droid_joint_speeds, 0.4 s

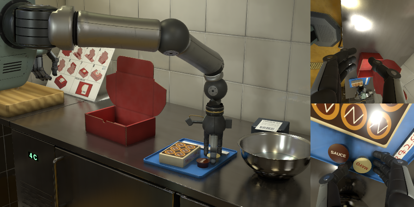R joints 86 45 -115 61 -64 10 75, 596 -440 23, 0 0 -100, 82 57 -1, 53, tips 0 -36 145, 23 35 147, 0 35 147, -23 34 147. L joints 123 65 -122 131 -65 3 -21, 457 254 224, 22 -18 -96, 98 9 20, 29, tips 0 24 145, 23 -22 147, 0 -23 146, -23 -23 146. Torso joints 820. Base. Camera -647 -1257 632, 73 63 -28, 65 -76 0

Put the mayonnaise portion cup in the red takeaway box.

[0.00, 0.00, 0.00, 0.00, 0.00, 0.00, 0.00, 0.73, 0.000, 0.029, 0.000, 0.000, -0.027, 0.000, 0.000, -0.026, 0.000, 0.000, -0.028, 0.000, 0.00, 0.00, 0.00, 0.00, 0.00, 0.00, 0.00, 0.77, 0.000, 0.000, 0.000, 0.000, 0.000, 0.000, 0.000, 0.000, 0.000, 0.000, 0.000, 0.000, 0.000, 0.000, 0.000, 0.000]
